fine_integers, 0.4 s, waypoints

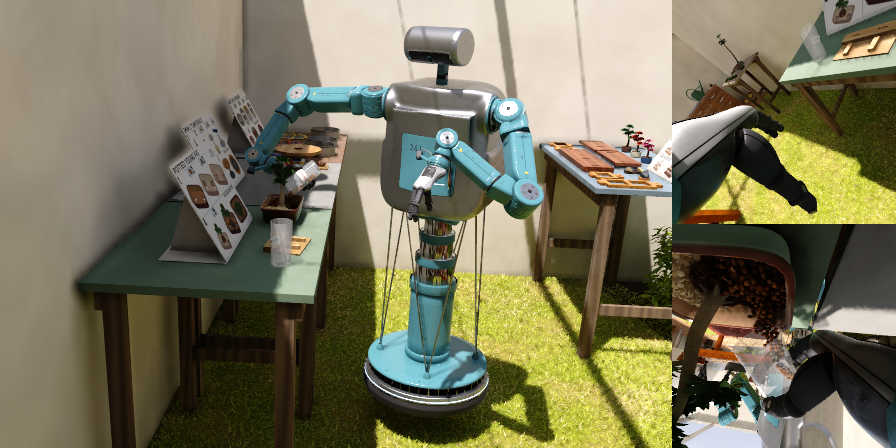R 280 -387 132, 19 92 34, -44 38 -81, 52, tips 15 12 124, 21 78 125, 4 79 125. L 395 109 120, 0 0 -100, -100 0 0, 96, tips 15 12 123, 21 -106 124, 4 -106 125. Base. Camera 2160 906 678, -81 -50 -30, -53 84 4
28047,-38745,13164,-11508,4460,2931,5170,1483,1213,12417,2150,7835,12505,385,7932,12499,39496,10872,12043,22201,-22197,-29,9600,1522,1198,12310,2118,-10567,12423,410,-10621,12529,0,0,0

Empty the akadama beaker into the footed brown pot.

27522,-38252,13951,-11359,4630,3085,3683,1538,2338,12318,2127,7168,12423,396,7453,12412,39482,10879,12053,22215,-22207,-2,9600,1522,1198,12310,2118,-10567,12423,410,-10621,12529,0,3,0
